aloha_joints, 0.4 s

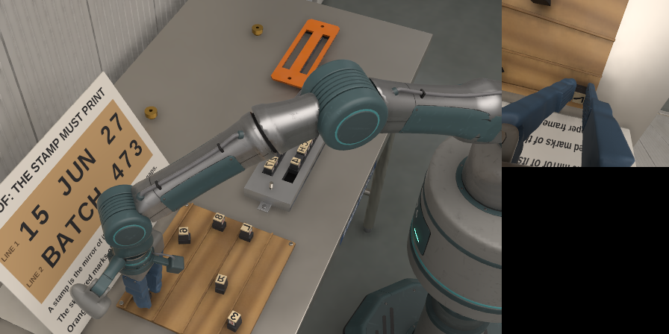R joints -24 62 54 0 64 45, 698 302 35, 0 0 -100, 35 94 0, 17. Torso joints 180. Base. Camera 446 913 1129, 6 -65 -76, -100 -10 0
[-0.425, 1.075, 0.947, -0.001, 1.120, 0.780, 0.19, 0.180, 0.000, 0.000, 0.000]

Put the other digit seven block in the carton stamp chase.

[-0.407, 0.941, 1.062, -0.002, 1.138, 0.815, 0.14, 0.180, 0.000, 0.000, 0.000]
